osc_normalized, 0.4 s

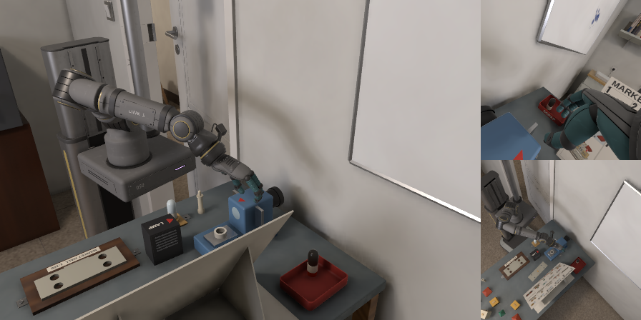R 593 5 178, 10 31 -94, 99 0 11, 40, tips 12 13 104, 18 66 105, 3 66 105. Base. Camera 1149 -589 700, -62 63 -47, 72 69 -3

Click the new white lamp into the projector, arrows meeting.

[-0.495, -0.135, -0.049, -0.171, -0.026, 0.420, 0.02, 0.000, 0.000, 0.000, 0.000, 0.000, 0.000, 0.000, 0.000, 0.000, 0.000, 0.000, 0.000]
